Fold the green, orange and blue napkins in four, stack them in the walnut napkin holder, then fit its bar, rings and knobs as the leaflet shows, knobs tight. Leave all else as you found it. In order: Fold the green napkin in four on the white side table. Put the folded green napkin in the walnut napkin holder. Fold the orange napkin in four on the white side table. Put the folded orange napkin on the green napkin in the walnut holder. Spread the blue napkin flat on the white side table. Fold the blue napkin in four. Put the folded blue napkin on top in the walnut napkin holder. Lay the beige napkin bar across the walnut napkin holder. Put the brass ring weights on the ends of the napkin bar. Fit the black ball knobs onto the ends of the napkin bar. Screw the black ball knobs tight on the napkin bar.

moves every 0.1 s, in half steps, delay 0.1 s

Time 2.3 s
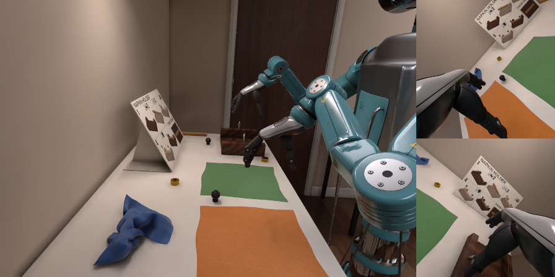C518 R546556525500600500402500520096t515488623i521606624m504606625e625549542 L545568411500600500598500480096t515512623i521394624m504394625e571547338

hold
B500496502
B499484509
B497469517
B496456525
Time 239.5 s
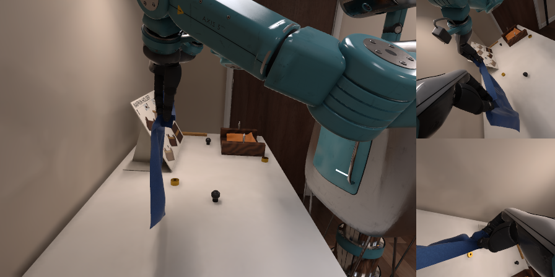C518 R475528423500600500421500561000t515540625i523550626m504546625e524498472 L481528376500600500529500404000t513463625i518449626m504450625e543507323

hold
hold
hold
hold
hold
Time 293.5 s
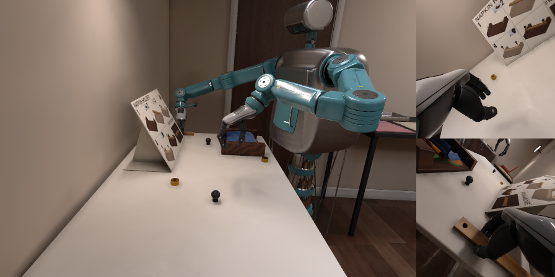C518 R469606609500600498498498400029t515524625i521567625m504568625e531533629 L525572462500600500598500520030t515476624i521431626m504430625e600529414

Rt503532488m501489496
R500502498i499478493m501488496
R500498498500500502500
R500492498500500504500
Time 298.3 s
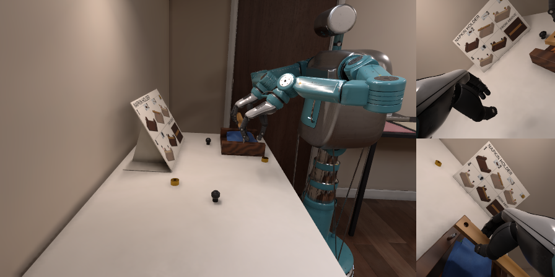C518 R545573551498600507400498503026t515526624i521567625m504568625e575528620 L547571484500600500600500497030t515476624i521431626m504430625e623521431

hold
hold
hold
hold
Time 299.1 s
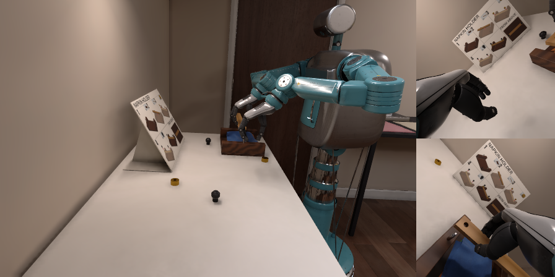C518 R544574550499600507400498503026t515526624i521567625m504568625e574529619 L546571484500600500600500497030t515476624i521431626m504430625e622521431

R516526502496502500500
R512530501
R506528501
R502524500
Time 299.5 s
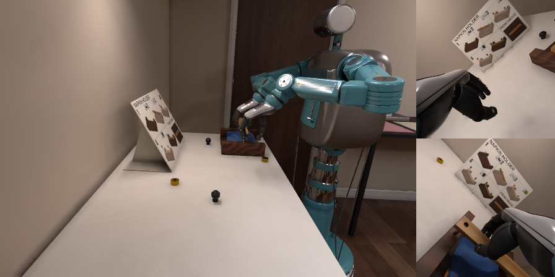C518 R547581550499600505400499503026t515526624i521567625m504568625e576533621 L546571484500600500600500497030t515476624i521431626m504430625e622521431

R500520500
R500514500
R502508500
hold
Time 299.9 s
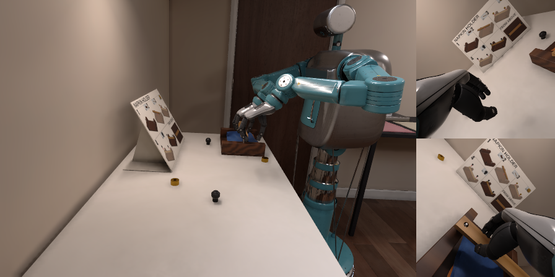C518 R547584550499600505400499504026t515526624i521567625m504568625e576535620 L546571484500600500600500497030t515476624i521431626m504430625e622521431

R500500500
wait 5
R498498500
hold
hold
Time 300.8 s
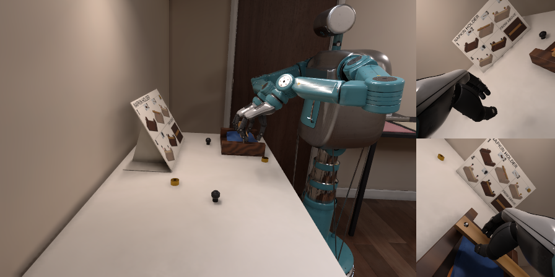C518 R547584550499600505400499504026t515526624i521567625m504568625e577535620 L546571484500600500600500497030t515476624i521431626m504430625e622521431

hold
R500510500
R500518500
R500528500
R500532500
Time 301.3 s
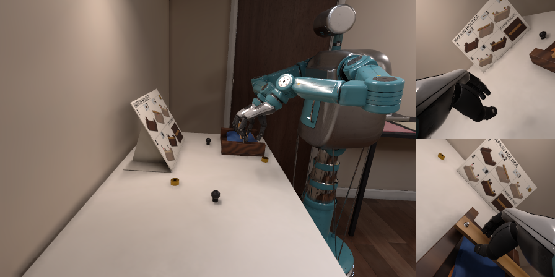C518 R547586550499600505400499504026t515526624i521567625m504568625e577537620 L546571484500600500600500497030t515476624i521431626m504430625e622521431

R502526500
R500514500e500502500
R500506500e498498500
Re500498500
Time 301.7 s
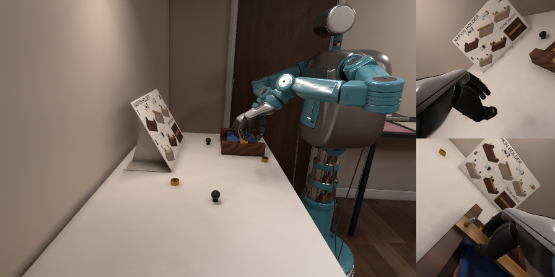C518 R547591550499600505400499504026t515526624i521567625m504568625e578538620 L546571484500600500600500497030t515476624i521431626m504430625e622521431

R500502500
hold
R500502500498500500500t502524492i500484495m499491497
Rt501508498i500494499m500497499
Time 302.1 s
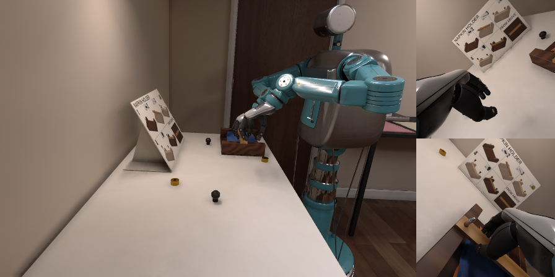C518 R547591550499600505400498504026t515526624i521567625m504568625e578538620 L546571484500600500600500497030t515476624i521431626m504430625e622521431

Rt500499500i500501500m500501500
Rt500499500
Rt500499500i500502500m501502500
Rt500498500i500502500m500502500
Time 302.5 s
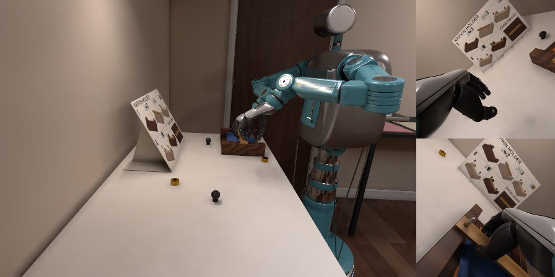C518 R547591550499600504400498504030t515524624i521569625m504569625e578538621 L546571484500600500600500497030t515476624i521431626m504430625e622521431

Rt500494500i500506500m500506500
Rt500492500i500508500m500508500
Rt500494500i500506500m500505500
Rt500498500
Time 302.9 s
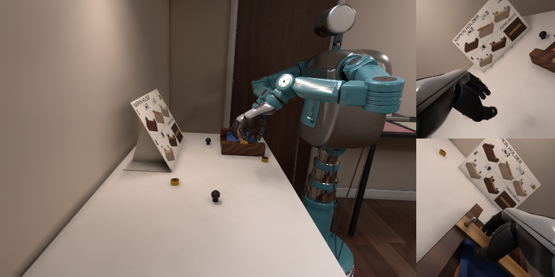C518 R547591550499600504400499503042t515518624i521575625m504576625e578538621 L546571484500600500600500497030t515476624i521431626m504430625e622521431

R500498500
R500486500
R500470500
R498450500500500498500
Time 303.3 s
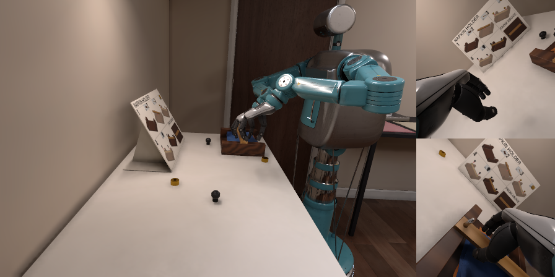C518 R547588550499600504400498504044t515517624i521577625m504576625e577537621 L546571484500600500600500497030t515476624i521431626m504430625e622521431

R498440500
R500446500e488470497
R500460500500500498500
R500478500
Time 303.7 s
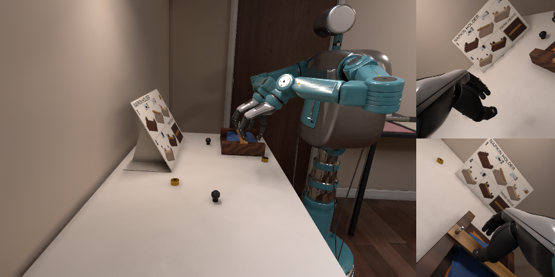C518 R547577550500600504400500504044t515517624i521577625m504576625e575531621 L546571484500600500600500497030t515476624i521431626m504430625e622521431

hold
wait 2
Lt500501500i500498500
Lt500509501i501489502m500494501
Lt500521502i502480502m501482502
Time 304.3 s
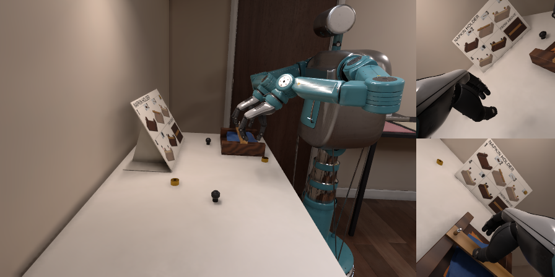C518 R547576550500600504400500504044t515517624i521577625m504576625e575531621 L546571484500600500600500497031t515476624i521430626m504430625e622521431

Lt500528500i502470499m502472501
Lt500528498i502473497m502470499
Lt500519497m502479498
hold
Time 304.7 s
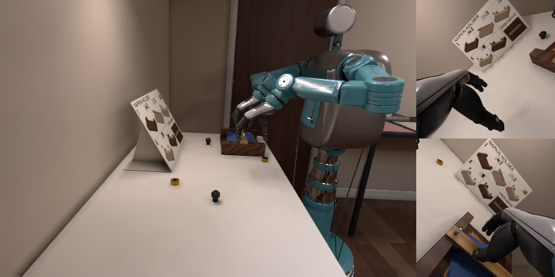C518 R547576550500600504400500504044t515517624i521577625m504576625e575531621 L546571484500600500600500497091t515505625i523398625m506400626e622521431

hold
hold
Rt500499500i500501500
Rt500493501i501508501m500505500
Rt500483501i502517501m501515501
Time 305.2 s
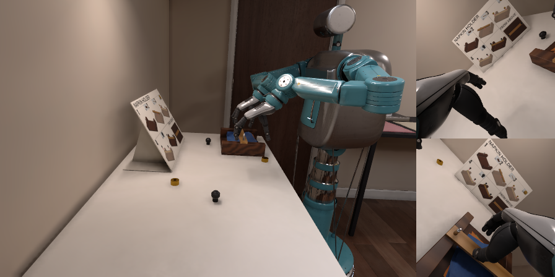C518 R547576550500600504400500504047t515516625i521578626m504577625e575531621 L546571484500600500600500497096t515512623i524394624m507394625e622521431

Rt500477500i502525499m501524501
Rt500477498m502525500
hold
Ri501506499
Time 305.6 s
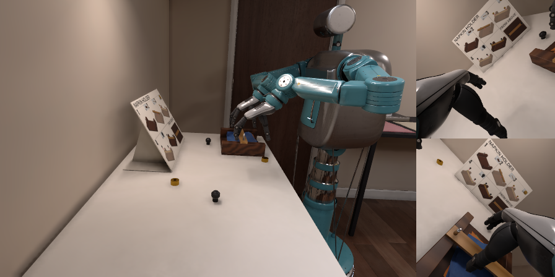C518 R547576550500600504400500504095t515492624i523602625m506602626e575531621 L546571484500600500600500497096t515512623i524394624m507394625e622521431

hold
hold
B500503498
B499512488
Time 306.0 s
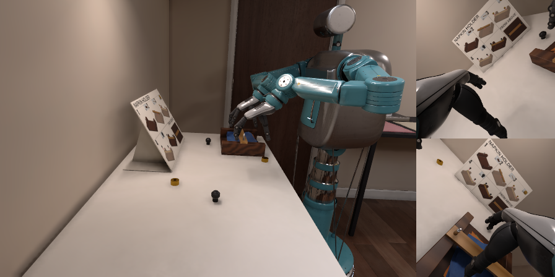C518 R547576550500600504400500504096t515488623i524606624m506606626e575531621 L546571484500600500600500497096t515512623i524394624m507394625e622521431

B497527474
B496541460
B496551451
B496555447
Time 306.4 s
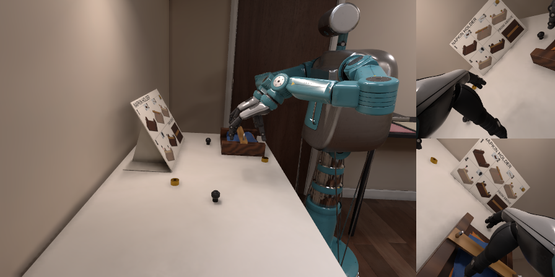C518 R547576547501600504401500513096t515488623i524606624m506606626e580531616 L540571481500600500599500488096t515512623i524394624m507394625e614521424

B495553448
B496546454
B497535465
B498520479
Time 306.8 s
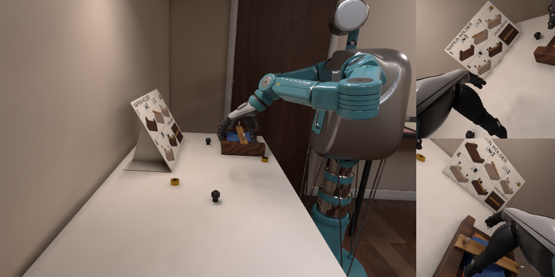C518 R547576541501600504404500528096t515488623i524606624m506606626e590531605 L530571477500600500596500473096t515512623i524394624m507394625e593521409

hold
hold
hold
hold
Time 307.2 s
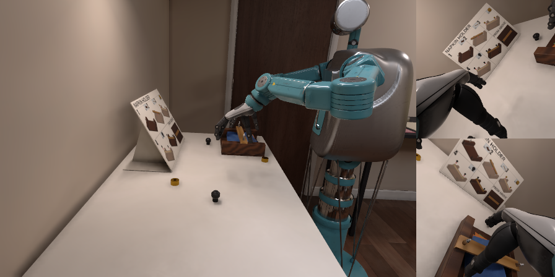C518 R547576542501600504405500530096t515488623i524606624m506606626e592531602 L528571478500600500596500471096t515512623i524394624m507394625e588521407

hold
hold
hold
hold
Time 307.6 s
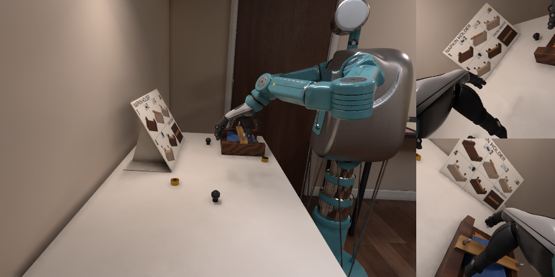C518 R547576542501600504405500530096t515488623i524606624m506606626e592531602 L528571478500600500596500471096t515512623i524394624m507394625e588521407

R502494496500498500500t500507501i500493501m500497499 L490500495t500492501i500507501m500503500
R507488493500496500500t500513501i500487501m500491499 L477500490t500487501i500512501m500509500
R515484485500494500500t500515501i500485501m500489500 L459504484t500484501i500515501m500512500
R526484476498492500500t500513500i500487500m500488500 L446508479t500487500i500512500m500512500
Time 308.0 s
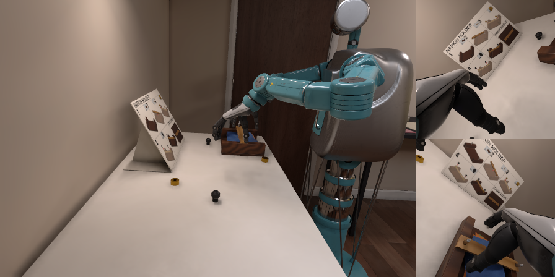C518 R548574540501600504404500527082t515499624i524594625m506599625e592530602 L523572476500600500596500471082t515500624i524406625m507401625e587522408

R536492465498490500500t500512500i500488500m500487500 L430514471t500487500i500512500m500512500
R542502458498488500500t500513500i500488500m500488500 L421522466t500486500i500512500m500512500
R545514456498488500500t500507500i500489500m500488500 L419528466t500492500i500511500m500512500
R544524458498488500500t500505500i500495500m500489500 L419530466t500495500i500505500m500511500
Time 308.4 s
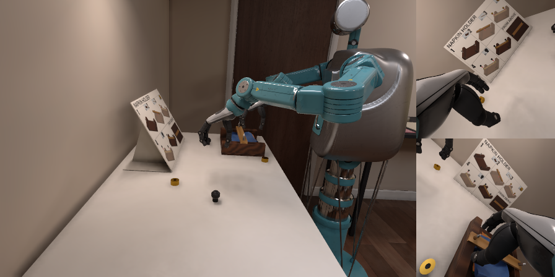C518 R557574532501600502402500519053t515513624i524580625m506584625e592532598 L507576469501600500596499471052t515485624i524420625m506416625e583525412

R542532458498488500500t500503500i500497500m500495500e502516476 L419534466t500497500i500504500m500505500
R538540460498488500500m500496500 L419536466t500501500i500501500m500500499
R536546465498488500500t500501500i500498500m500499500 L421540466t500493499i500505499m500503499
R531550471498488500500t501511499i499493499m500493499e514538485 L425542468t500499500i500501500m500502500
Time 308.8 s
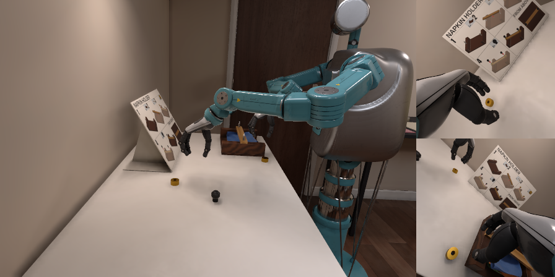C518 R564581524501600501401500511046t515516624i524577625m506578625e593535594 L492582463501600500596499471047t515484624i524423625m506421625e578529417

R524550476498490500500t500502500i500499500m500499500e521550490 L436542474t500493500i500503500m500504500
R518546484498490500500i500501500e525552494 L448540479t500502501i500498501m500501501
R511534489e522540498 L463532484t500502500i500499500
R506522497500496502500e516526500 L477522492500498502500t500503500
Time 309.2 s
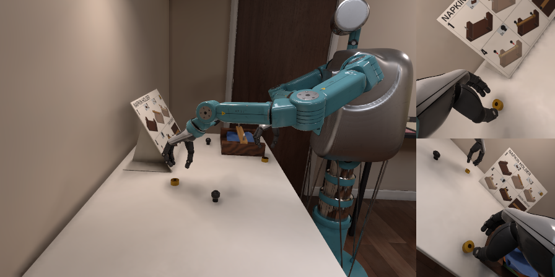C518 R569591519501600500400501504041t515519624i524575625m506576625e596545592 L480591458501600500596499471041t515480625i524425626m506424625e571533428

R502510498t500499500 L488510495
Rt500499500
hold
hold
R500500500
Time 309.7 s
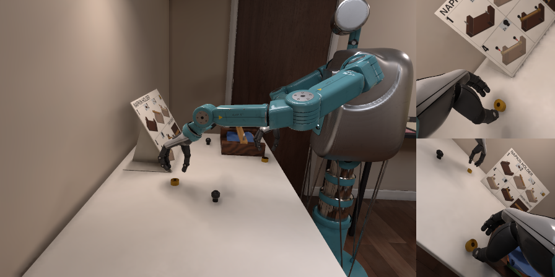C518 R569593519500600500400500503043t515518624i524576625m506576625e599548591 L477593457500600500596500472043t515482624i524424625m506424626e569534431

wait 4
R502506502 L500506502
R502514502e512520503 L498514502
R500526502e522534502 L498524502
R500534502e528540501 L498532502
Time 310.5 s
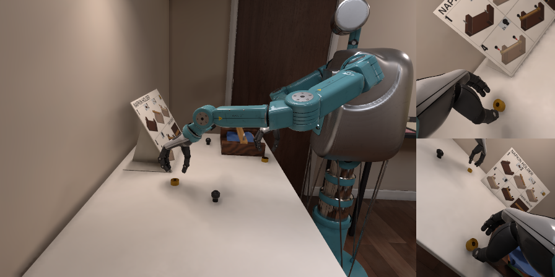C518 R570595519500600500400500503043t515518624i524576625m506576625e599550592 L477595457500600500596500472043t515482624i524424625m506424626e569535432

R502538502e530538501 L498538502
R502538502e524530500 L498540502
R500532500e518522500 L500532500
R500524500e514518499 L500522500
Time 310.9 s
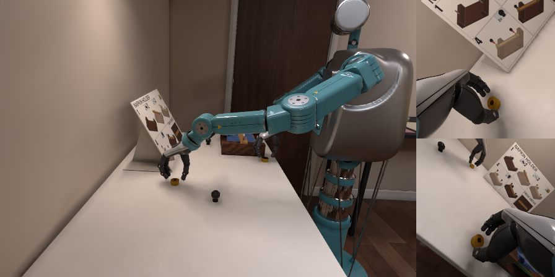C518 R570602519500600500400500503043t515518624i524576625m506576625e605557592 L477602457500600500596500472043t515482624i524424625m506424626e568538435

R500514500e514516499 L500514500
R500506500e512514499 L500508500
R500502500e508508499
L500502500
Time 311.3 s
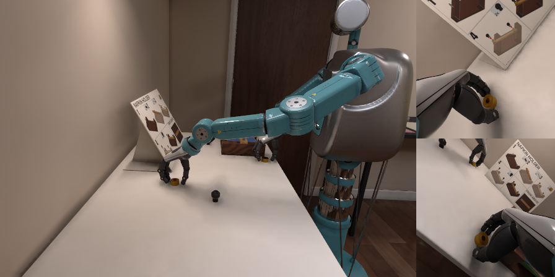C518 R570606519500600500400500503043t515518624i524576625m506576625e608561591 L477606457500600500596500472043t515482624i524424625m506424626e568539437

hold
hold
Rt500503500i500498500m500497500 Lt500497500i500502500m500503500
Rt500508500i500492500m500492500 Lt500491500i500508500m500509500
Rt500512500i500488500m500488500 Lt500488500i500512500m500513500
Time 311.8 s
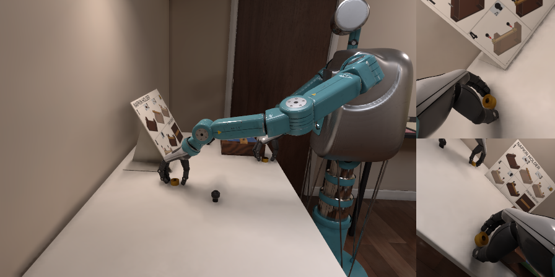C518 R570606519500600500400500503043t515518624i524576625m506576625e608561591 L477606458500600500596500472043t515482624i524424625m506424626e568539437

Rt500511500i500488500m500489500 Lt500489500i500512500m500511500
Rt500504499i500498499m500498499 Lt500496499i500502500m500503499
Rt501512496i499496498m500497497 Lt501487496i499504498m500506497
Rt503525491i498491496m500491495 L500500500t502475491i498509496m499511494
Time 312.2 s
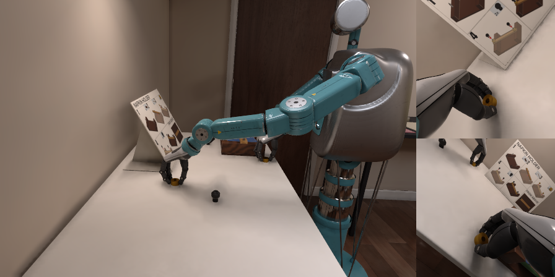C518 R570606519500600500400500503024t515526625i524566626m506565626e608561591 L477606458500600500596500472024t515474625i524435626m507434626e568539437

Rt503530488i498486495m499487494 Lt503469488i498514495m499515493
Rt503527489m499487495 Lt503471488
R500496500t503528489i498484495m499485495 L500496500t502477492i499512497m500513495
R500492500 L500492500t501480494i499510498m500512496
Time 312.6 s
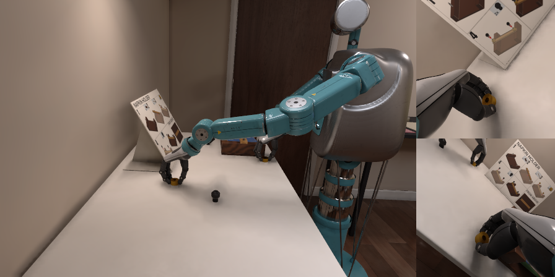C518 R570606519500600500400500503021t516531623i524567625m506566624e608561591 L477606457500600500596500472021t516470623i523435625m506434625e568539437

R500486498 L500486500i499510497
R500480498 L502480502i498510497
R500472502 L505474507
R499464506 L511466513t502477492i498510497
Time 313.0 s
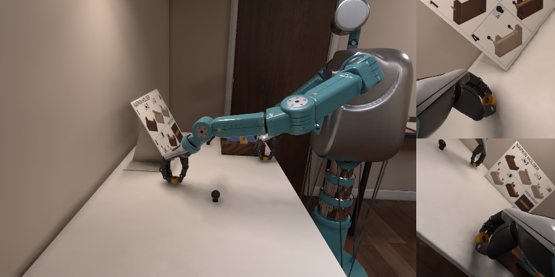C518 R570603519500600500400500503020t516530623i524566625m506565625e608561591 L477603458500600500596500472021t515471624i524435625m506435625e568538436

R497456514 L526462527500502500500t503474490i498512496m499514494
R496450524 L538460540t503471488i498513495m499515493
R492446535 L551462555500502500500t503470487i498514495m499516493
R491446547e488476541 L560462568500502498500t503470488e517484470
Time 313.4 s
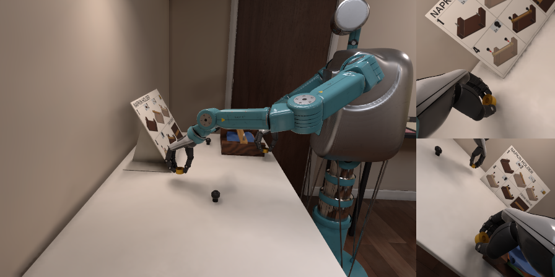C518 R569594522499600500400499503020t516530623i524566625m506565625e606558593 L482596463500600500596500471021t515471624i524435625m506435625e571536429

R490450557e491474551 L565464575500504498500i498515495e512484475
R490458565500500498500e498478558 L567466575
R487466569e504482561 L569470575
R485470571e510482563 L569474575500504498500
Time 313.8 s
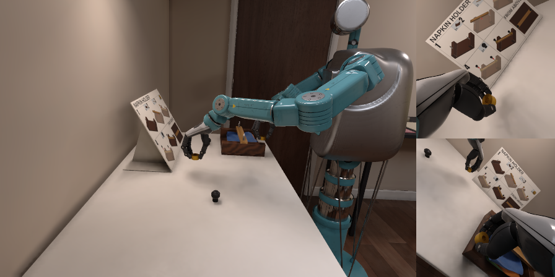C518 R567584534500600500400500503020t516530623i524566625m506565625e605553604 L495588478500600500595500469020t515470624i524435625m505435625e574533423

R485472573e514482564 L567474577
R487476573e518480564 L567474577500504500500
R487480575 L569474577
R487482575 L569474577502502498500
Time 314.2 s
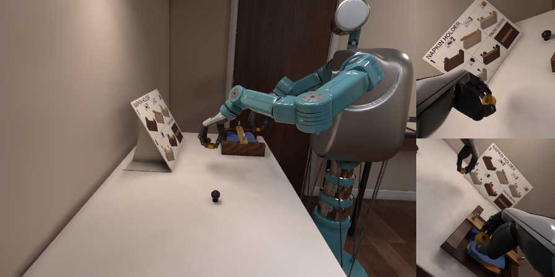C518 R564578549500600500400500503020t516530623i524566625m506565625e608549617 L510582494500600499595500467020t515470624i524435625m505435625e573534425

R486484577 L569476577500504498500
R486486577t502528488m500486494 L569478577
R484490577 L569480577500502500500
R487492575 L567480575500502500500
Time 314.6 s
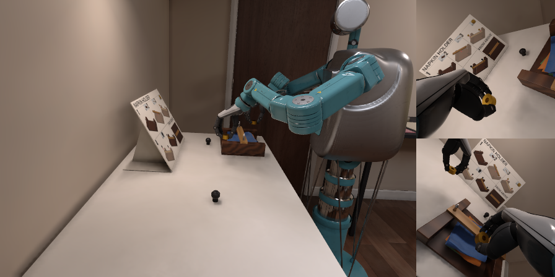C518 R562574566500600500400500503020t516530623i524566625m506565625e615546630 L525577510500600500594500466020t515470624i524435625m505435625e570537432

R487494569 L562484568500504500500e476510556
R490498557 L552488559
R492500541 L536492542500502498500
R495502528 L524496526
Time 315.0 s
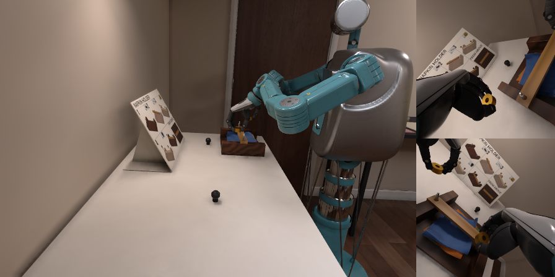C518 R559573580500600500400500503020t515530623i524566625m506565625e623542640 L538574525499600500593501464020t515470624i524435625m505435625e565540444

R497500514 L511498511
L504498504
hold
L500500500t502471488
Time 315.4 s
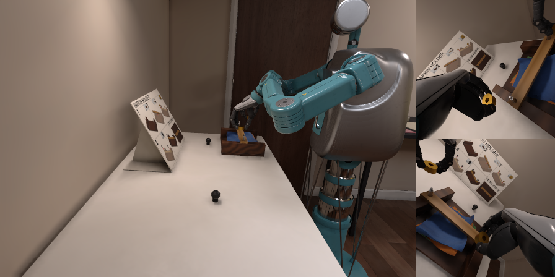C518 R558573584500600500400500503020t515530623i524566625m506565625e625541642 L542573528500600500593500463020t515470624i524435625m505435625e564541447

B500499501
B501491508
B504478521
B507463534
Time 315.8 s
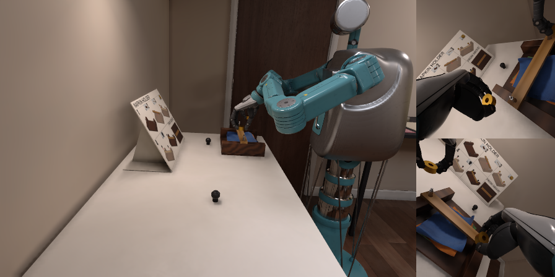C518 R558573584500600500400500501020t515530623i524566625m506565625e624541643 L542573528500600500594500465020t515470624i524435625m505435625e565541448

B509452544
B510446549
B510446550
B509451547
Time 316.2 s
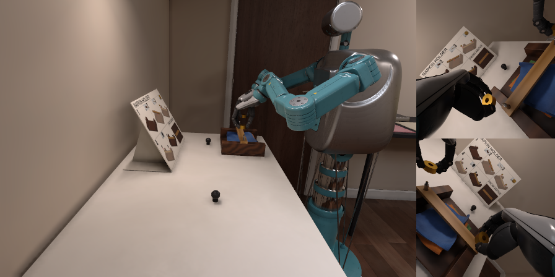C518 R552573592500600500401500487020t515530623i524566625m506565625e611541657 L544573535500600500598500478020t515470624i524435625m505435625e577541456

B507460539
B505472526
B503487512
Rt501528489i497484495
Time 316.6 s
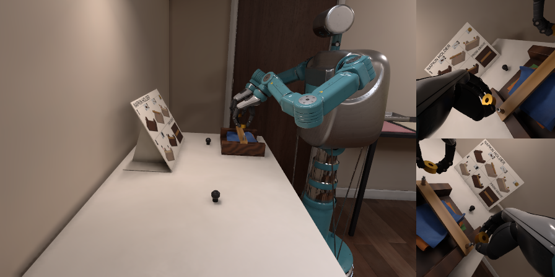C518 R547573597500600500403500477020t515530623i524566625m506565625e597541669 L545573539500600500599500488020t515470624i524435625m505435625e587541466

hold
hold
hold
hold
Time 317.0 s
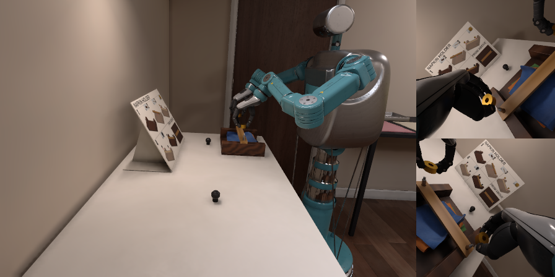C518 R547573596500600500403500477020t514530623i524566625m506565625e596541669 L545573538500600500599500488020t515470624i524435625m505435625e587541466

hold
R502504498 L504506498
R506512501 L506512499
R508522501 L510522497
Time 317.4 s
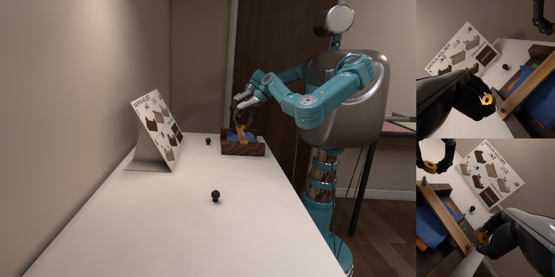C518 R547574596500600500403500477020t514530623i524566625m506565625e596541669 L545574538500600500599500488020t515470624i524435625m505435625e588541466

R508528499 L511528495
R508530499 L508530497
R504528500 L504526498
R502524500 L502524500
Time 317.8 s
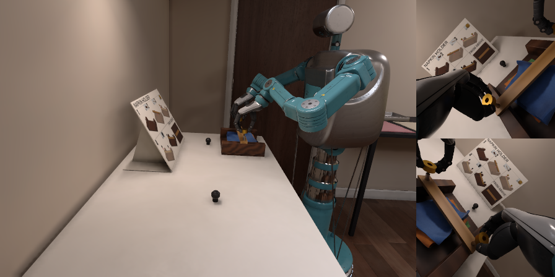C518 R549580596500600500403500477020t514530623i524566625m506565625e598544670 L547580538500600500599500488020t515470624i524435625m505435625e590544465

R500518500 L500518500
R500512500 L500512500
R500508500 L500508500
hold
